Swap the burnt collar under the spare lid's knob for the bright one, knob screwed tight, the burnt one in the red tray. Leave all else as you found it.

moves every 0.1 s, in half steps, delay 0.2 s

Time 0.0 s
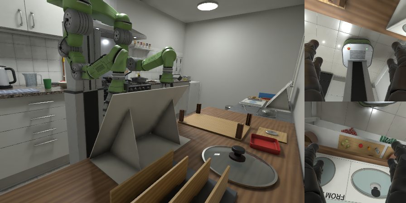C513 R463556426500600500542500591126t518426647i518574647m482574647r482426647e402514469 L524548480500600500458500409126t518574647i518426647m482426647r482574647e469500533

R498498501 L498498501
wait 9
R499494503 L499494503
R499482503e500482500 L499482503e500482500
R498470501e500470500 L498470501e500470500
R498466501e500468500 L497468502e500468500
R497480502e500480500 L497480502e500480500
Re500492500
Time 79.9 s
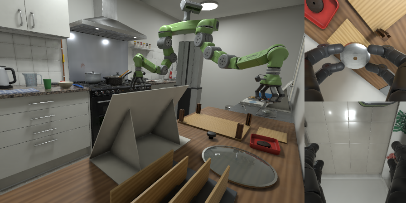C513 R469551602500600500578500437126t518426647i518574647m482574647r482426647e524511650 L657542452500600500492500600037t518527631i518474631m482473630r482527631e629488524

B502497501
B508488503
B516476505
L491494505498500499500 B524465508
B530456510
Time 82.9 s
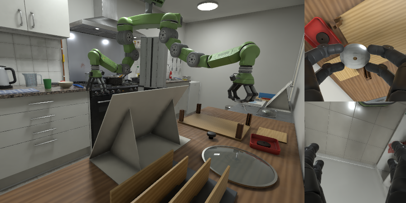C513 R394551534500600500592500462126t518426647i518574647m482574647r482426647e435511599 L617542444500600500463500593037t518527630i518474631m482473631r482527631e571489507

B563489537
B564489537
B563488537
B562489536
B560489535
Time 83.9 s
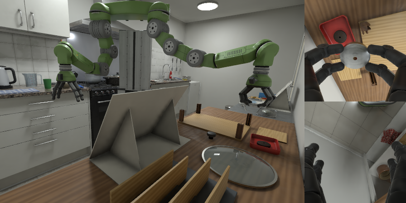C513 R385551455500600500599500486126t518426647i518574647m482574647r482426647e408511528 L624543425500600500441500581037t518527630i518474631m482473631r482526631e563489473

B542492524
B537493522
B533494519
B528494517
B523495514
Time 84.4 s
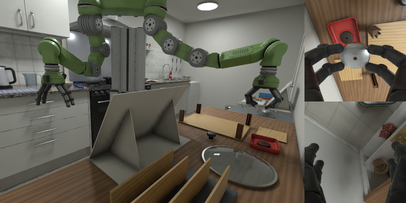C513 R386551427500600500600500495126t518426647i518574647m482574647r482426647e403511501 L627542418500600500434500575037t518527630i518474631m482473631r482526631e562489461

B517497510
B512498506
B507499504
hold
hold
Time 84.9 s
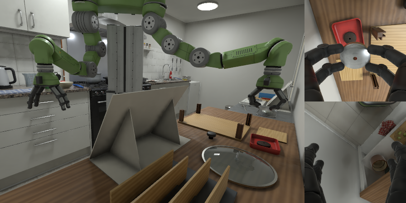C513 R388551415500600500600500499126t518426647i518574647m482574647r482426647e401511488 L628543415500600500431500573037t518527630i518474631m482473631r482526631e562489455

hold
hold
hold
hold
B498500500
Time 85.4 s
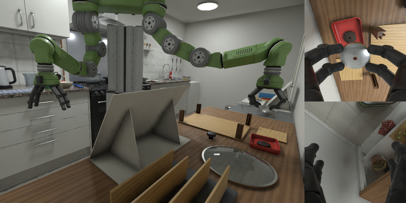C513 R388550415500600500600500499126t518426647i518574647m482574647r482426647e401511487 L629542416500600500431500572037t518527630i518474631m482473631r482526631e562489454

B494500500
B492500500
hold
hold
hold
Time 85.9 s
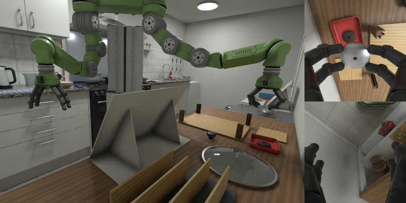C513 R388551417500600500600500499126t518426647i518574647m482574647r482426647e401511489 L629543418500600500431500572037t518527630i518474631m482473631r482526631e562489456

hold
hold
hold
hold
hold
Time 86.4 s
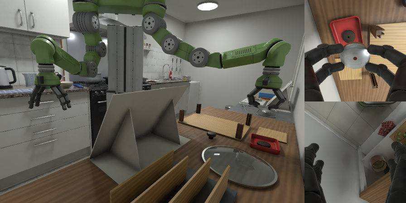C513 R388551416500600500600500499126t518426647i518574647m482574647r482426647e401511489 L628543417500600500431500572037t518527630i518474631m482473631r482526631e562489456

hold
hold
L495500498
L486506489500504500500
L471512479500508500500
